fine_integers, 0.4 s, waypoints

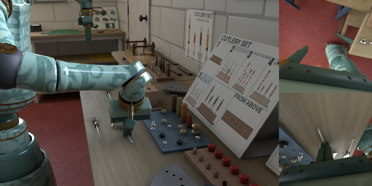R 438 -390 15, -2 41 -91, -100 -1 2, 3. L 387 317 190, 0 0 -100, 0 -100 0, 110. Base. Camera 295 -1134 402, 22 92 -33, 97 -24 -1
43760,-38997,1524,-20007,19869,4476,256,38714,31672,18994,-31415,-21,13,11000,0,0,0

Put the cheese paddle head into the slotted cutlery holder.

43785,-38732,3384,-20133,19776,4298,0,38730,31681,18991,-31415,-20,6,11000,1,8,-1
